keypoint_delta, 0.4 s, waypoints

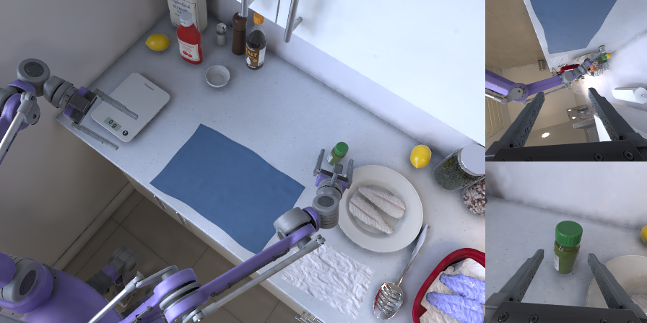R 319 1060 435, 32 47 82, 93 0 -36, 80. L -275 854 419, 85 34 -41, 47 -13 87, 80. Camera 1108, 3 93 37, 100 -3 0

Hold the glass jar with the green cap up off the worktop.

R510515525500499500500499500 L500500500
